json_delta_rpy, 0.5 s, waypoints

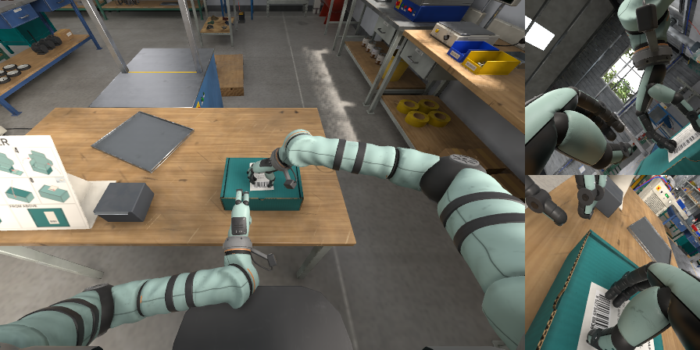R 470 4 895, 0 1 -100, 33 94 1, 39, tips 12 13 104, 18 65 106, 3 65 105. L 381 48 945, 86 1 -51, -51 -6 -86, 13, tips 13 -26 104, 18 -52 105, 4 -52 105. Base. Head 0 48. Camera 112 0 1406, 61 0 -79, 0 -100 0

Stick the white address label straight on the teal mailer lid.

{"right": {"position": {"x": -10.0, "y": -59.9, "z": 59.1}, "rotation": {"roll": -0.3, "pitch": 0.1, "yaw": 0.0}, "grip": 0.89, "thumb": {"thumb_x": 0.4, "thumb_y": -15.2, "thumb_z": 0.0}, "index": {"index_x": 0.0, "index_y": 15.6, "index_z": 0.0}, "middle": {"middle_x": -0.1, "middle_y": 16.9, "middle_z": 0.9}}, "left": {"position": {"x": -5.8, "y": 20.0, "z": 2.0}, "grip": 0.65, "thumb": {"thumb_x": -0.1, "thumb_y": 19.5, "thumb_z": 0.1}, "index": {"index_x": 0.0, "index_y": -19.8, "index_z": 0.0}, "middle": {"middle_x": 0.0, "middle_y": -20.0, "middle_z": 0.0}}, "base": {"forward": 0.0, "left": -0.2, "turn_left": 0.0}}
